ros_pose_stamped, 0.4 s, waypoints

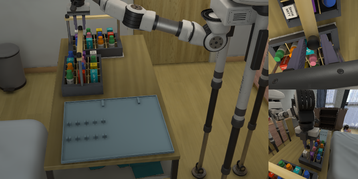R 833 -312 224, 0 0 -100, 100 0 0, 29. Base. Camera 747 1297 959, -10 -81 -58, -99 12 0
pose: {position: {x: 0.8335, y: -0.3121, z: 0.2238}, orientation: {x: -0.709, y: -0.705, z: -0.001, w: 0.000}}
gripper: {position: 0.0287}
base: {forward: 0.0000, left: 0.0000, turn_left: 0.000}

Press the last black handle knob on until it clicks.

pose: {position: {x: 0.8336, y: -0.3119, z: 0.2444}, orientation: {x: -0.709, y: -0.705, z: -0.001, w: 0.000}}
base: {forward: -0.0002, left: 0.0001, turn_left: 0.000}
